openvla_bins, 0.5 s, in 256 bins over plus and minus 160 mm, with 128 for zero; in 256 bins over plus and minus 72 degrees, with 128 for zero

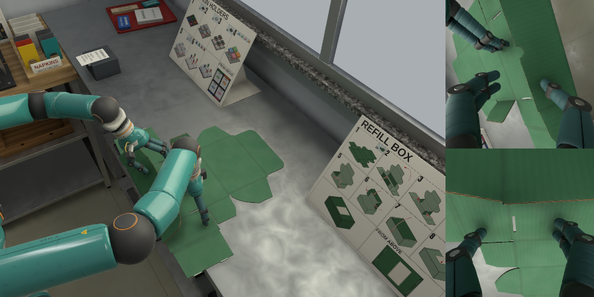R -82 164 1137, 4 67 74, -50 -63 60, 113, tips 0 -65 145, 12 64 147, -12 64 147. L -200 49 1177, 48 65 59, -88 38 30, 67, tips 0 44 146, 12 -40 146, -12 -40 147. Base. Camera 948, 0 -70 -72

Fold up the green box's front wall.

128 128 128 128 128 128 223 128 128 128 128 128 127 128 128 128 128 128 128 128 128 128 101 128 127 127 128 128 128 128 128 128 128 128 128
